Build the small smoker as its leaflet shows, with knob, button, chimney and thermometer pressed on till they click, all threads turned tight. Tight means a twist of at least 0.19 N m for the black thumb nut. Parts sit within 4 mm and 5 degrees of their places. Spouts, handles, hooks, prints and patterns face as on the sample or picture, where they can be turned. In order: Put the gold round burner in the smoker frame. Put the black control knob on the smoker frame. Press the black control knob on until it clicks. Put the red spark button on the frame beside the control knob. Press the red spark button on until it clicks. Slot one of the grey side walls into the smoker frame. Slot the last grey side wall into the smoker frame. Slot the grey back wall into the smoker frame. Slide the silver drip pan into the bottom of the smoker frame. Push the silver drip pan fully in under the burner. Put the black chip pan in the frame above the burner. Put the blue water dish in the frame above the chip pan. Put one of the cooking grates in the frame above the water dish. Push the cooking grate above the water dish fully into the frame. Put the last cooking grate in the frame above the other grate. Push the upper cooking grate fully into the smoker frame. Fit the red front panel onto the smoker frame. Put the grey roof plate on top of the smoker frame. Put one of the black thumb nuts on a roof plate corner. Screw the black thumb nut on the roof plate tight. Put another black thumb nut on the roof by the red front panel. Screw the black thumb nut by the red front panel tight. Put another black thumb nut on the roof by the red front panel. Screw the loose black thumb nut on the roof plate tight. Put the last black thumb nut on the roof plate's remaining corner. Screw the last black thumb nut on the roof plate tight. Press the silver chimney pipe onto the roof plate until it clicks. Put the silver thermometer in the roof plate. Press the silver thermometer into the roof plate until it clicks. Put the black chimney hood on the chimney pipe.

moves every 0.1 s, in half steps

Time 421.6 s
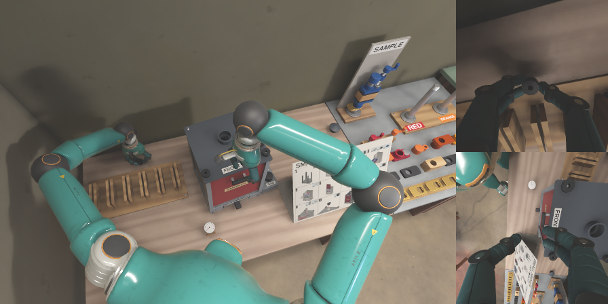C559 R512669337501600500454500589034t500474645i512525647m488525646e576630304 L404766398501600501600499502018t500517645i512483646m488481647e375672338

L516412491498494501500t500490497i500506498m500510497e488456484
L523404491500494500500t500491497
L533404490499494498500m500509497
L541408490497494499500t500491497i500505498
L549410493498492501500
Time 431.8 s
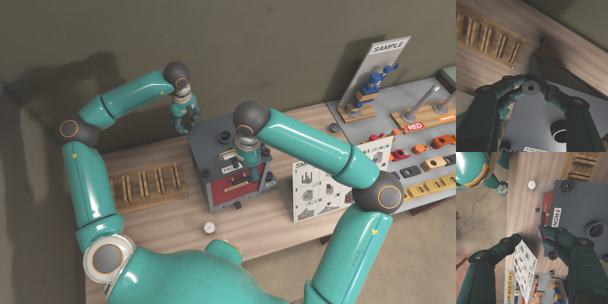C559 R512669337501600500454500589034t500474645i512525647m488525646e576630304 L467691390501600500578499562017t500518645i512483646m488483646e404646351

L501500497500610500500t500493498
L501500497500612500500i500503499m500504499
L501500497500610500500t500494498i500503499m500503499e501502502
L499500498500610500500t500496498i500502499m500502499
L499500498500610500500t500497499i500501500m500502499
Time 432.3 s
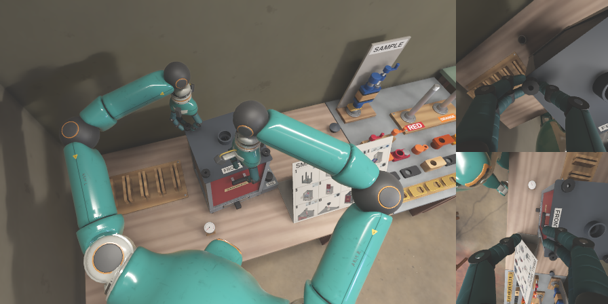C559 R512669337501600500454500589034t500474645i512525647m488525646e576630304 L467691390501600500590499457019t500518645i512482646m488482646e404648352

L499500498500612500500m500502499
L499500498501612502500t500495498i500503499m500503499
L499500498500610500500i500504499m500504499
L498500501500610500500t500497499i500502499m500502499
L498500501500610500500t500496499i500503499m500503499e501504502
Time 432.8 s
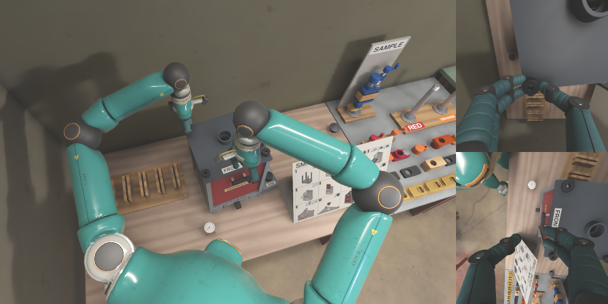C559 R512669337501600500454500589034t500474645i512525647m488525646e576630304 L467691390501600500511500401019t500518645i512482646m488482646e403652353

L498500501500610500500
L500500500500608500500t500495498m500503499
L500500500500596500500
L500500500500578500500t500496499i500502500
L500500500500554500500t500499500i500501500m500501500
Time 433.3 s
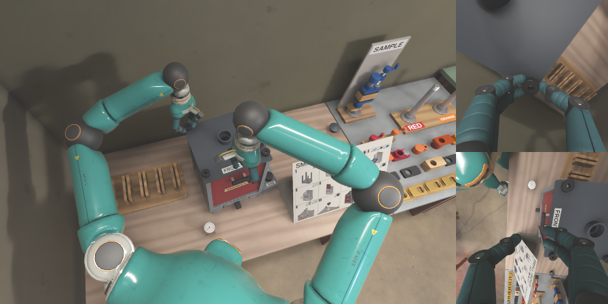C559 R512669337501600500454500589034t500474645i512525647m488525646e576630304 L466691390501600500433501426019t500518645i512482646m488482646e403653354

L501498502501532502500t500501500i500499500m500499500
L500500500501514502500t500502500i500498500m500498500
L502500499500504500500t500503500i500496500m500496500
L500500500t500504500i500495500m500495500
Li500497500
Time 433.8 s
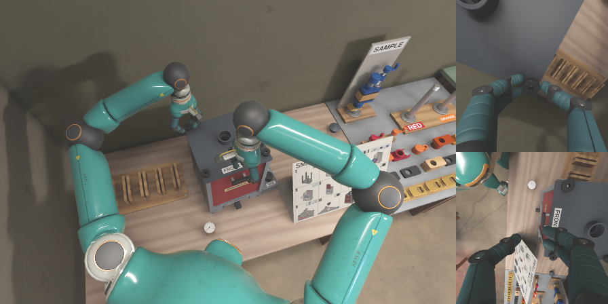C559 R512669337501600500454500589034t500474645i512525647m488525646e576630304 L466691390501600500426501433026t500522645i512478646m488479646e404654354

Lt500503500
Li500499500
L500500500500490500500
L500500500500478500500
L500500500500458500500e502490499
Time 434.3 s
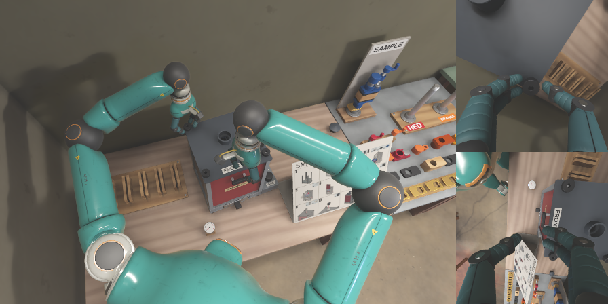C559 R512669337501600500454500589034t500474645i512525647m488525646e576630304 L466691390500600500434500425031t500525646i512476646m488476646e404654354

L500500500500438500500
L502498499500414500500
L502500499500398500500
L502500499500392500500
L500500500500390500500
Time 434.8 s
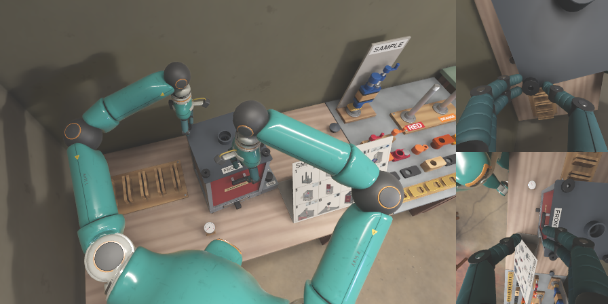C559 R512669337501600500454500589034t500474645i512525647m488525646e576630304 L467691390500600500503500400031t500525646i512476646m488476646e404652353

L501500502500390500500e500486496
L501500502502390499500
L500498500502390499500
L500500500500388500500
L501500502500390500500
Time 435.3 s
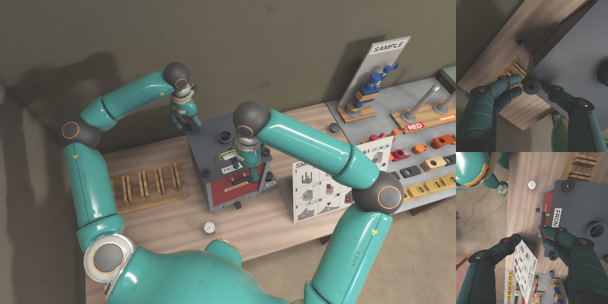C559 R512669337501600500454500589034t500474645i512525647m488525646e576630304 L467691390500600500592500460031t500525646i512476646m488476646e404649352

L503500501500390500500
L500500500500390500500e500486496
L500500500500390500500
L498500501500390500500
L499500503500390500500
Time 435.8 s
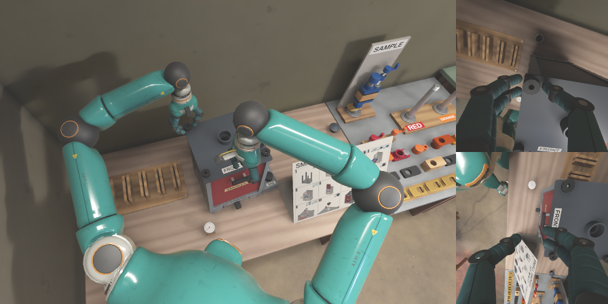C559 R512669337501600500454500589034t500474645i512525647m488525646e576630304 L467691390500600500583500556031t500525646i512476646m488476646e404647352

L499500503500388500500
L500500500502388499500e500486496
L500500500502390499500
L500500500500392500500t500496500i500504500m500504500
L497500499500406500500t500495500m500505500
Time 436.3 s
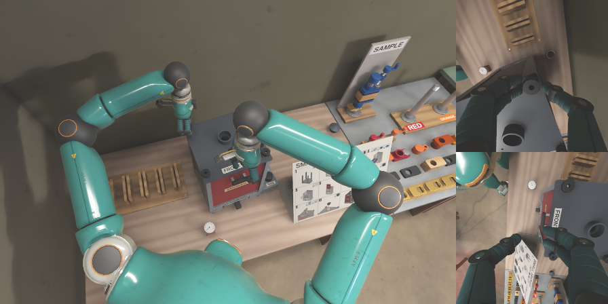C559 R512669337501600500454500589034t500474645i512525647m488525646e576630304 L467691390500600500497500600027t500523645i512478646m488478646e404644351

L498500501500424500500t500495500i500504500
L498500501500446500500t500497499
L500500500500468500500t500488496i500508498m500508498
L499500498500494500500t500485494i500511496m500510496
L499500498500518500500t500489495i500507497m500507497
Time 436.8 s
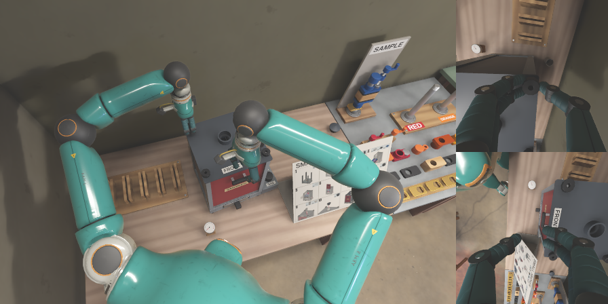C559 R512669337501600500454500589034t500474645i512525647m488525646e576630304 L466691391500600500467500594019t500519645i512482646m488483646e404644351

L501498497500542500500t500487495i500509497m500509497
L501498497500564500500t500486495i500510497e500500500
L501498497500588500500t500483493i500513496m500511496
L501498497500604500500i500512496
L499500498498612501500t500484494m500510497
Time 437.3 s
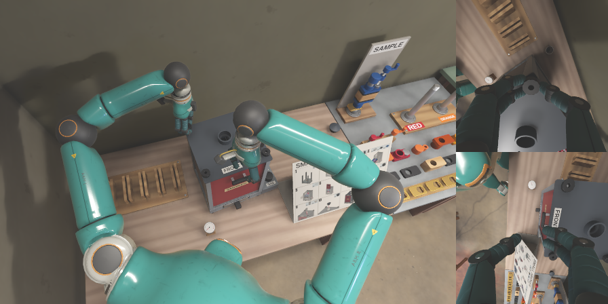C559 R512669337501600500454500589034t500474645i512525647m488525646e576630304 L467691390501600500537499593018t500518645i512483646m488484646e403645351

L499500498498612501500t500485494i500511496m500509497
L500498500500610500500t500486495i500510497m500508498e501504502
L499498498500610500500t500487495
L499500498500612500500t500491497i500506498m500504498
L500500500500612500500m500505498
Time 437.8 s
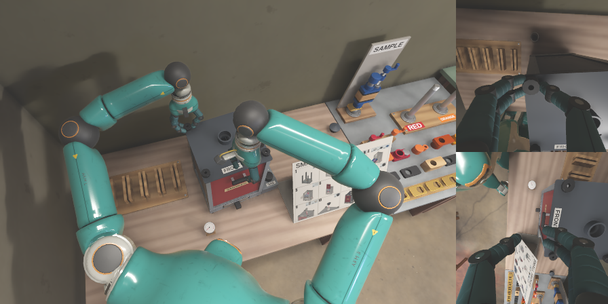C559 R512669337501600500454500589034t500474645i512525647m488525646e576630304 L467691390500600500599500516019t500519645i512482646m488483646e404647352

L500500500500610500500i500507498
L500500500500610500500t500492497i500506498m500505498
L500500500500610500500m500504499e498506501
L500500500500610500500t500493498
L500500500500612500500t500492497m500505498
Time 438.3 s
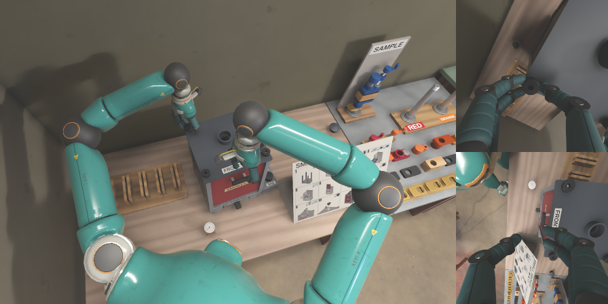C559 R512669337501600500454500589034t500474645i512525647m488525646e576630304 L467691390500600500566500425019t500519645i512482646m488483646e404650353

L500500500500612500500t500490497i500507498m500506498
L500500500500610500500i500508498m500507498
L500500500500610500500t500490496e498506501
L501500502500612500500m500506498
L501500502500610500500t500491497i500507498m500505498
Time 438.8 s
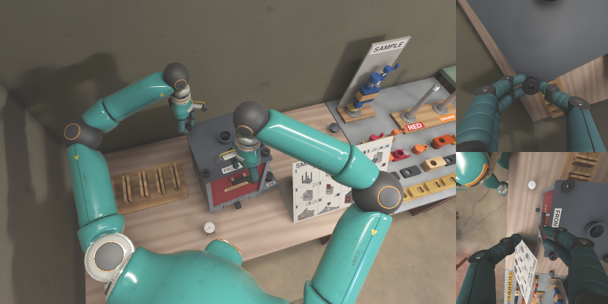C559 R512669337501600500454500589034t500474645i512525647m488525646e576630304 L466691390500600501471501404019t500519645i512482646m488483646e403652353

L500500500500594500500t500492497i500506498
L502500499498576501500t500494498i500505499m500503499
L502500499498554501500t500498500i500502500m500501500e503498501
L502500499500534500500t500501500i500499500m500499500
L502500499500516500500t500502500i500498500m500498500
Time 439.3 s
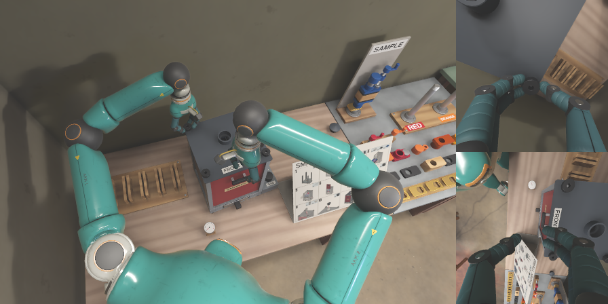C559 R512669337501600500454500589034t500474645i512525647m488525646e576630304 L466691390500600500426501433021t500520646i512481647m488482646e404653354

Lt500503500i500497500m500497500
Lt500504500i500496500m500496500
hold
Lm500497500
L500500500500498500500m500498500
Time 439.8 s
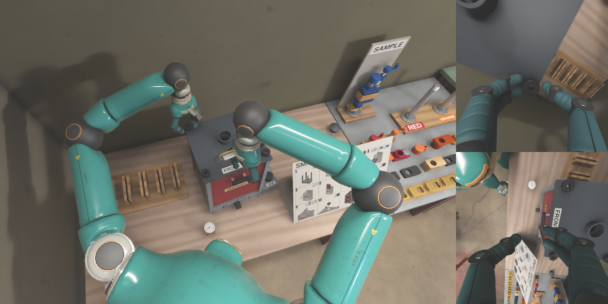C559 R512669337501600500454500589034t500474645i512525647m488525646e576630304 L466691390500600500426500433030t500524646i512477647m488478646e404653354

L500500500500490500500t500501500i500499500m500498500
L500500500500478500500
L500500500500458500500
L500500500500438500500
L500500500500414500500
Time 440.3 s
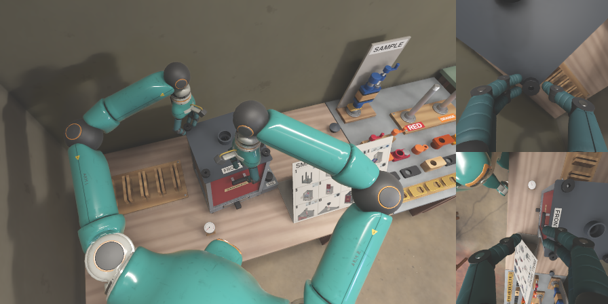C559 R512669337501600500454500589034t500474645i512525647m488525646e576630304 L466691390500600500456500410032t500525646i512476647m488476646e404653354

L502500499502398499500
L502498499502392499500e498490497
L500498500500390500500
L501500502500390500500
L503502501500390500500e500488496
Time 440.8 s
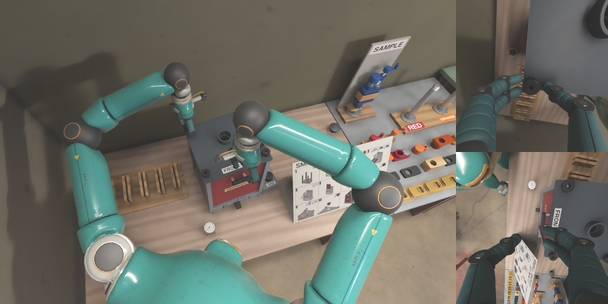C559 R512669337501600500454500589034t500474645i512525647m488525646e576630304 L467691390500600500551500414032t500525646i512476647m488476646e404651353

L501500502500388500500
L500498500500388500500
L500502500500390500500
L501500502502390499500
L501500502502390499500
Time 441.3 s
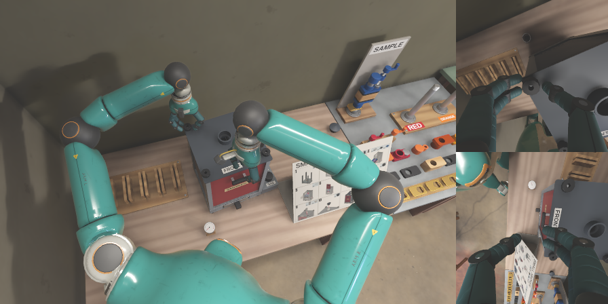C559 R512669337501600500454500589034t500474645i512525647m488525646e576630304 L467691390501600500600499499032t500525646i512476647m488476646e404649352

L500500500500390500500e500486496
L500500500500390500500
L498500501500390500500
L498500501500390500500
L498498501500388500500
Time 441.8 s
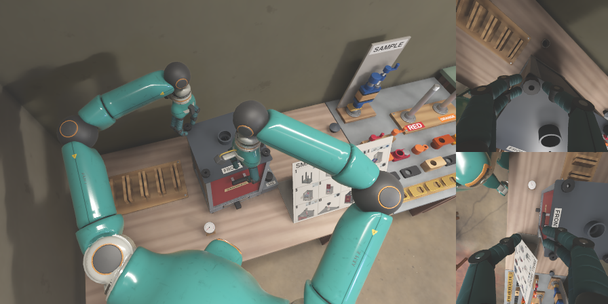C559 R512669337501600500454500589034t500474645i512525647m488525646e576630304 L467691390500600500553500584032t500525646i512476647m488476646e404646351

L498500501500388500500e500488496
L500500500500392500500t500495500i500505500m500504500
L500500500500406500500m500505500
L498500501500424500500t500495500i500505500
L498500501500448500500t500499500i500501500m500500499
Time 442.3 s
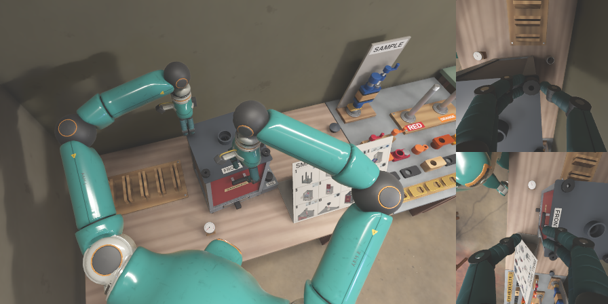C559 R512669337501600500454500589034t500474645i512525647m488525646e576630304 L466691390500600500477500597024t500521646i512481647m488480646e404644351

L500500500500470500500t500494498i500504499m500503499
L500500500500494500500t500486495i500510496m500509497
L502500499500516500500t500482493i500514495m500513496
L502498499500542500500i500512496
L502498499500564500500t500486494i500510496m500510497e500500500
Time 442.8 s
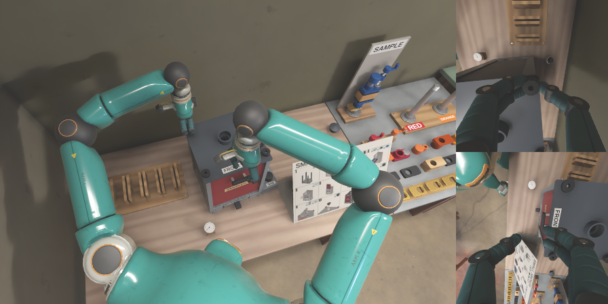C559 R512669337501600500454500589034t500474645i512525647m488525646e576630304 L466692390500600500485500599017t500518645i512484646m488483645e404644351

L502498499500586500500t500487495i500509497m500508498
L502498499500602500500t500489496i500508498m500507499
L502498499500610500500t500490496i500507498m500506498
L501500497500610500500t500491497i500506498m500506498
L501500497500610500500t500492497i500505498m500505498e498506501
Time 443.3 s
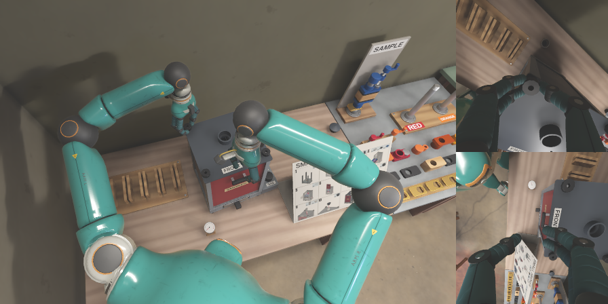C559 R512669337501600500454500589034t500474645i512525647m488525646e576630304 L467692390501600500571499570018t500518645i512483646m488483646e404647352

L501500497500610500500t500493498m500504499
L501500497500610500500t500494498i500504499m500503499
L501500497500612500500i500504499
L501500497500612500500t500494498i500503499m500503499
L499500498500610500500t500495498e501502502
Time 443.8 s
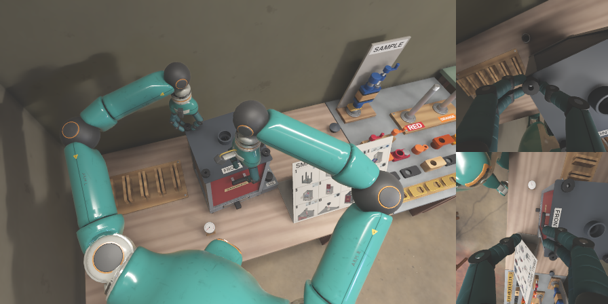C559 R512669337501600500454500589034t500474645i512525647m488525646e576630304 L467691390501600500599499486019t500518645i512483646m488482646e403649352

L499500498500610500500
L499500498500610500500
L500500500500612500500t500494498i500504499
L500500500500610500500m500504499
L500500500500610500500t500495498
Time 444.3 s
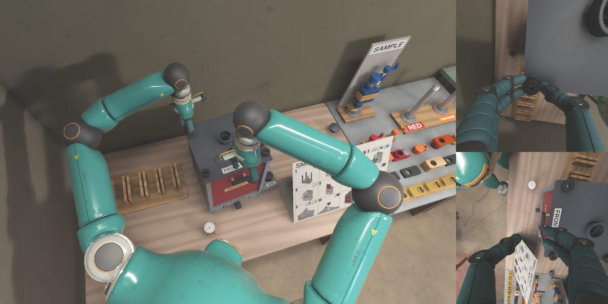C559 R512669337501600500454500589034t500474645i512525647m488525646e576630304 L467692390501600500531500405019t500518645i512483646m488482646e403651353

L500500500500612500500t500496498i500503499m500503499
L500500500500612500500t500496499e501504502
L500500500500608500500
L500500500500594500500t500493498i500504499m500504499
L500500500500576500500t500495498i500503499m500503499
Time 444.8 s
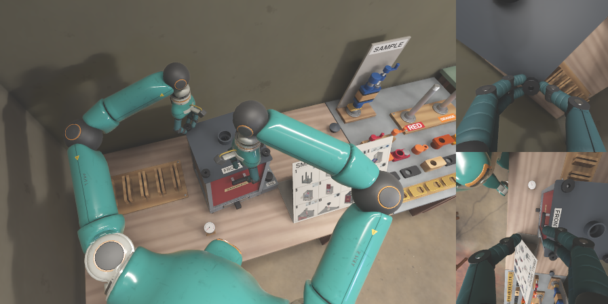C559 R512669337501600500454500589034t500474645i512525647m488525646e576630304 L466692390501600500447501415019t500519645i512483646m488482646e403653354

L500500500500554500500t500499500i500501500m500501500
L500500500500532500500t500501500i500499500m500499500
L500500500500516500500t500502500i500497500m500498500
Lt500503500i500496500m500496500
Lt500504500i500495500m500496500
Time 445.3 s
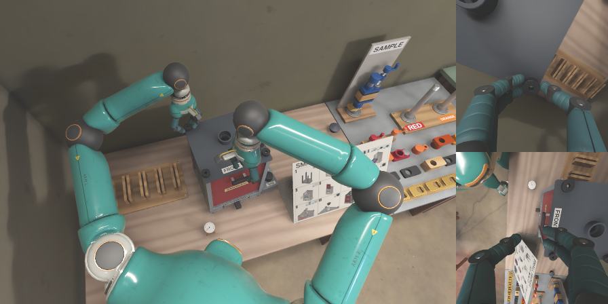C559 R512669337501600500454500589034t500474645i512525647m488525646e576630304 L466692390501600500425501433025t500522646i512480646m488479646e403654354

L500500500t500504500
Li500497500
Lm500499500
hold
L500500500500492500500
L500500500500480500500
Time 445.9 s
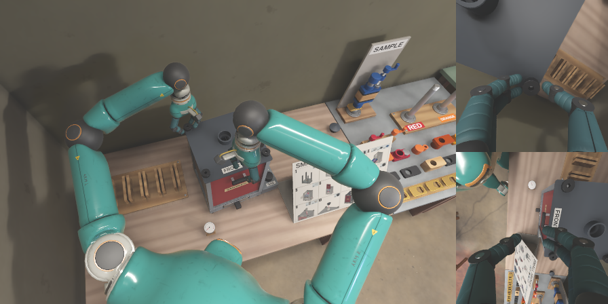C559 R512669337501600500454500589034t500474645i512525647m488525646e576630304 L466692390501600500427501432031t500525646i512476647m488477646e403654354

L500500500500462500500
L500500500500442500500
L500500500500420500500e501488497
L502500499500400500500
L502500499500392500500
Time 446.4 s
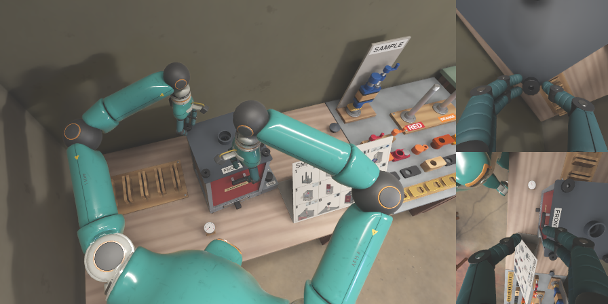C559 R512669337501600500454500589034t500474645i512525647m488525646e576630304 L466691390501600500479500402031t500525646i512476646m488477646e403652353

L502502499500390500500
L501500502500390500500
L501500502500390500500e501488497
L501500502500388500500
L500500500500388500500
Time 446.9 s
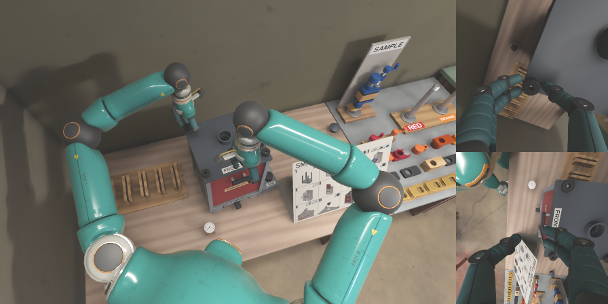C559 R512669337501600500454500589034t500474645i512525647m488525646e576630304 L467692390500600500572500431031t500525645i512476646m488477646e404650353

L501500502500390500500t500501500
L501500502500390500500
L501500502500390500500m500499500e500486496
L500500500500390500500
L500500500500390500500
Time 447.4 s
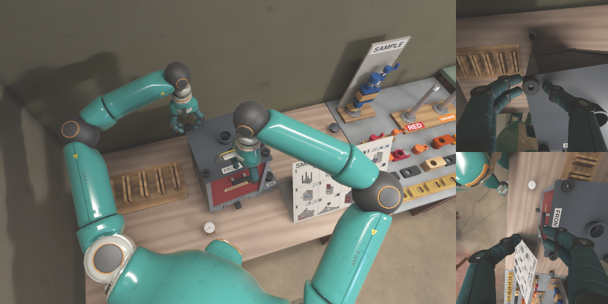C559 R512669337501600500454500589034t500474645i512525647m488525646e576630304 L467692390501600500597499525032t500525645i512476646m488476646e404648352

L498500501500390500500
L498500501500390500500
L498500501500388500500
L498500501500390500500e502486496
L498500501500390500500t500498500i500502500m500502500
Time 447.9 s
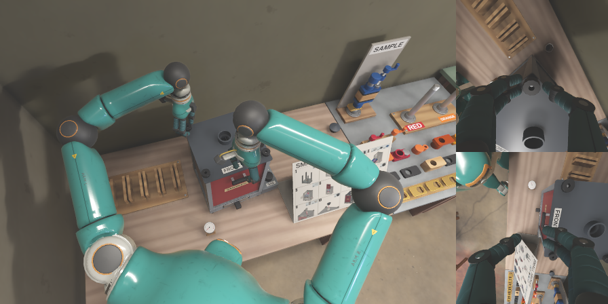C559 R512669337501600500454500589034t500474645i512525647m488525646e576630304 L467692390501600500539500592032t500525645i512476646m488476646e403646351

L500500500500402500500t500495500i500505500m500504500
L500502500500420500500
L500500500500442500500t500495500i500504500m500504500
L500500500500464500500t500498500i500501500m500501500
L500500500500490500500t500489496i500508498m500507498
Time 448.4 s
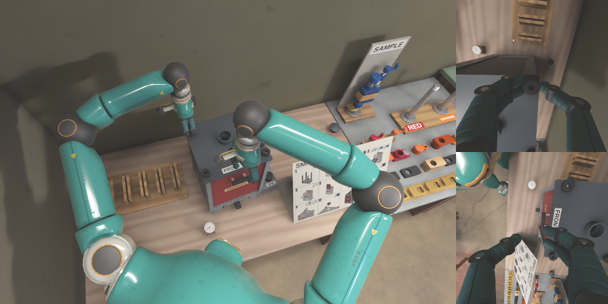C559 R512669337501600500454500589034t500474645i512525647m488525646e576630304 L467692390501600500465500594022t500520646i512481646m488480646e403644351

L500500500500512500500t500480491i500515494m500514495
L500500500500538500500t500479490i500516493m500515494
L502498499500560500500t500481492i500516494m500512496
L502498499500576500500t500483493i500515495m500510497e499498498
L502498499500588500500i500514495m500509497
